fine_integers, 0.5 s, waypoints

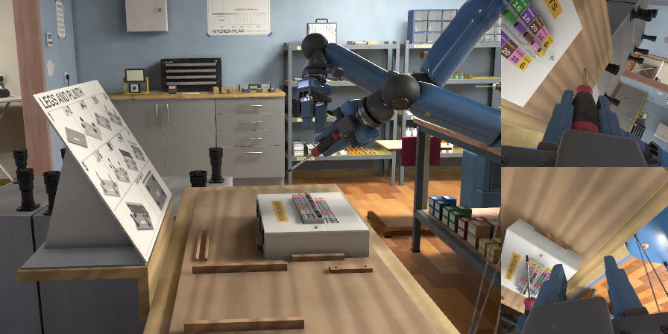R 596 -147 208, 6 34 -94, -71 -64 -28, 46. L 603 80 197, 57 -59 -57, 39 -42 82, 27. Base. Camera 835 1351 414, -4 -98 -20, -100 5 -1
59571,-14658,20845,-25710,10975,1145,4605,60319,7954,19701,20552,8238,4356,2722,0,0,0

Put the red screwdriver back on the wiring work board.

62558,-1633,22834,-26016,11817,4616,4605,59852,8243,19508,19920,7278,4283,0,-35,-10,0
